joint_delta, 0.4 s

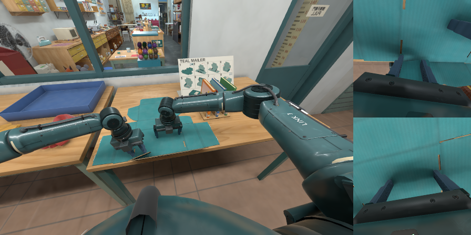R joints 85 19 -103 84 76 -71 69, 523 -55 16, 19 0 -98, 0 -100 0, 106. L joints 78 37 -92 104 85 -72 61, 430 91 34, -2 -21 -98, -8 -97 21, 45. Torso joints 336. Base. Head -11 41. Camera 110 -17 492, 74 -15 -66, -20 -98 0

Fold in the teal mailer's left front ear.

R490500495496497511493499 L515523506481502502478501 B500500500 E500500
